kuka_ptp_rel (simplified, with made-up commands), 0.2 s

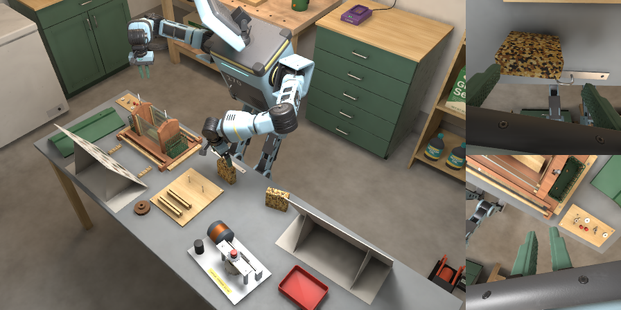R joints 135 73 -89 116 -75 106 2, 402 -374 317, 0 0 -100, 69 -73 0, 17. L joints 127 34 -116 105 -72 76 51, 438 166 135, -22 2 -97, -21 -98 3, 110. Torso joints 432. Base. Camera 1317 1075 1440, -50 -48 -72, -67 74 -3

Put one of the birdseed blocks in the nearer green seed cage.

L: PTP_REL {A1 0.06, A2 1.68, A3 -0.83, A4 -0.72, A5 0.81, A6 1.15, A7 2.09}
